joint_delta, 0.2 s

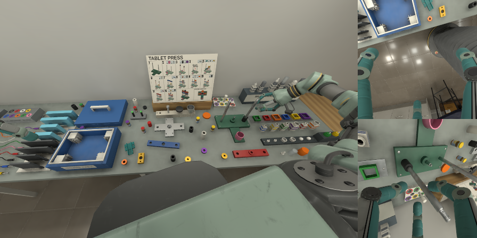R joints 50 81 -62 54 -80 84 71, 424 -642 172, 37 38 -85, 58 62 53, 43, tips 0 -29 146, 26 15 146, -26 15 147. L joints 132 67 -96 122 -111 138 -83, 328 328 451, 0 0 -100, 0 -100 0, 142, tips 0 82 147, 71 -41 147, -71 -41 147. Torso joints 471. Base. Camera 96 -26 681, 60 -20 -78, -31 -95 0

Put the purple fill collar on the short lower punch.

R613529520591339613576502t500499500i500501501m499500500 B500500500
